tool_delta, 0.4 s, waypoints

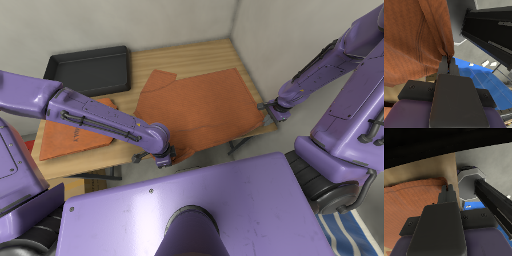R 375 579 288, 2 99 -10, 22 -10 -97, 3. L -104 571 88, 4 98 -20, 21 -21 -95, 8. Base. Head -12 66. Camera 1425, 0 91 41, 100 0 0

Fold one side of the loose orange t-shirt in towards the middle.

R500491491491500499497 L498490472501501500498 B500500500 E502496
